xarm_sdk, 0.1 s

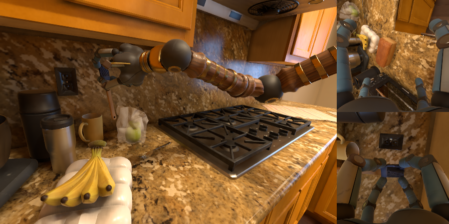R 645 -931 304, 42 -88 -20, -55 -43 71, 49, tips 0 -34 178, 34 -1 178, -1 34 178, -35 0 178. L 684 -179 254, -14 -68 -72, -79 52 -33, 195, tips 0 110 179, 110 0 179, 0 -110 179, -110 0 179. Camera 780 -347 333, -56 -78 -29, -82 57 5
right.set_servo_cartesian([645.3, -930.6, 303.6, 105.8, -42.1, 14.8])
right.set_gripper_position(213)
right.move_thumb(0.0, -34.5, 178.0)
right.move_index(33.5, -1.0, 177.7)
right.move_middle(-1.4, 34.1, 177.8)
right.move_ring(-35.3, 0.0, 177.9)
left.set_servo_cartesian([684.4, -178.6, 254.2, -155.1, -37.5, -139.3])
left.set_gripper_position(850)
left.move_thumb(0.0, 109.8, 178.8)
left.move_index(109.7, 0.0, 178.9)
left.move_middle(0.0, -109.7, 178.8)
left.move_ring(-109.8, 0.0, 178.8)

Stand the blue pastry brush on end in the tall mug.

right.set_servo_cartesian([649.5, -946.8, 304.8, 102.1, -44.3, 17.5])
right.set_gripper_position(147)
right.move_thumb(0.0, -18.7, 170.7)
right.move_index(12.5, 5.8, 167.7)
right.move_middle(3.7, 12.1, 166.8)
right.move_ring(-13.2, -7.7, 166.9)
left.set_servo_cartesian([684.5, -178.6, 254.4, -155.0, -37.5, -139.4])
